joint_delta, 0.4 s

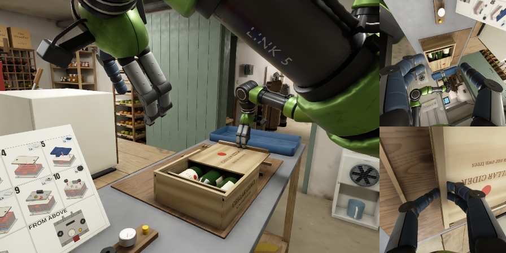R joints 48 0 102 -20 -95 -112, 341 -502 112, 16 28 -95, 47 82 33, 8, tips 0 -13 144, 12 12 147, -12 12 146. L joints 8 24 101 60 -85 161, 615 115 371, -3 -60 -80, 76 -53 37, 70, tips 0 44 145, 12 -43 147, -12 -43 147. Torso joints 805. Base. Camera 509 452 408, 7 -97 -23, -100 -7 2

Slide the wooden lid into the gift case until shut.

R371473530510452622492t500521489i500477488m500478489 L500500500500500500501t500499500i500499500m500499500 B500500500
